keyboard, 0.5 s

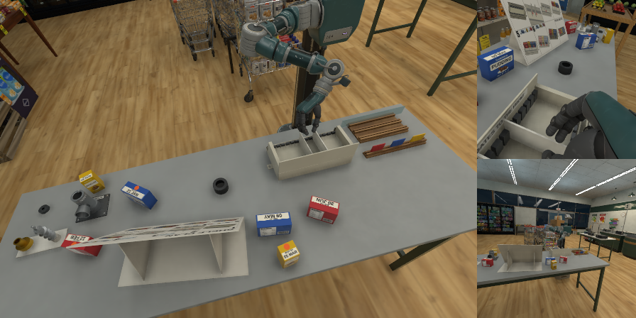R 202 643 631, 7 89 -45, -97 -5 -26, 16, tips 16 31 124, 24 63 126, 6 62 125, -10 40 63, -22 40 56. Base. Camera 1603, -9 78 62, 99 11 0

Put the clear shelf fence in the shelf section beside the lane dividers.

> d104 r10 w50 i3 q25 thumb -1 0 0 ring 0 -1 2 little 0 1 1
